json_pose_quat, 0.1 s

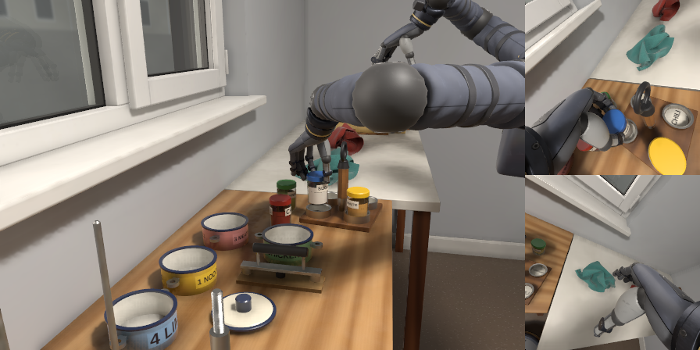R 431 -89 332, 0 0 -100, 100 0 0, 96, tips 15 -12 123, 21 106 124, 4 106 125, -13 107 122, -28 104 102. L 479 226 115, -8 -18 -98, -93 38 0, 45, tips 15 -17 124, 21 -76 125, 4 -77 126, -13 -70 122, -27 -88 110. Camera -39 1083 413, 60 -75 -28, -78 -62 -3
{"right": {"position": [0.431, -0.089, 0.332], "rotation": [0.000, 0.707, 0.707, 0.000], "gripper": 0.096, "thumb": [0.015, -0.012, 0.123], "index": [0.021, 0.106, 0.124], "middle": [0.004, 0.106, 0.125], "ring": [-0.013, 0.107, 0.122], "little": [-0.028, 0.104, 0.102]}, "left": {"position": [0.479, 0.226, 0.115], "rotation": [0.085, 0.554, -0.826, 0.054], "gripper": 0.045, "thumb": [0.015, -0.017, 0.124], "index": [0.021, -0.076, 0.125], "middle": [0.004, -0.077, 0.126], "ring": [-0.013, -0.070, 0.122], "little": [-0.027, -0.088, 0.110]}}

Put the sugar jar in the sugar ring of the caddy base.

{"left": {"position": [0.478, 0.227, 0.112], "rotation": [0.084, 0.554, -0.826, 0.054], "gripper": 0.030, "thumb": [0.016, -0.034, 0.121], "index": [0.021, -0.066, 0.124], "middle": [0.004, -0.071, 0.124], "little": [-0.027, -0.089, 0.109]}}
